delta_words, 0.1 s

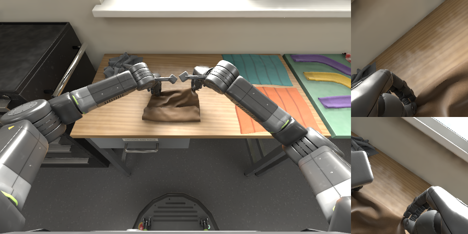R 79 469 467, -15 98 16, -6 -17 98, 0, tips 15 44 122, 20 59 126, 4 56 125, -12 51 121, -27 52 109. L -83 541 503, 4 100 2, -6 3 -100, 0, tips 15 -42 123, 22 -55 125, 4 -54 124, -13 -50 122, -27 -52 109. Base. Head 0 52. Camera 1337, 0 83 56, 100 0 0

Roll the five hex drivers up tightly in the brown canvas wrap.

R right 0t503523489i500483493m501493497r500500500l500500500 L left 5 up 16 near 1 tipaway 1 tipright 2t502485494i499509497m500504499r500500500l500500500 B500500500 E499500
